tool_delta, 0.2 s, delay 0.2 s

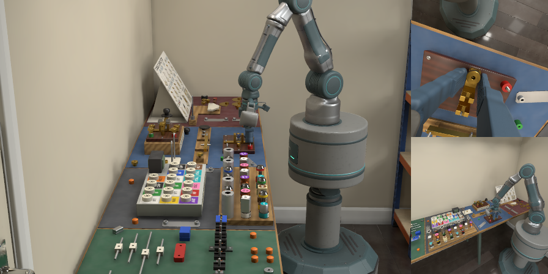R 175 827 2419, 0 100 0, -1 0 -100, 26. Base. Camera 1626, 0 32 95, 100 1 0

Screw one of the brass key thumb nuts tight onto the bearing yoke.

R519504500500500500500 B500499499
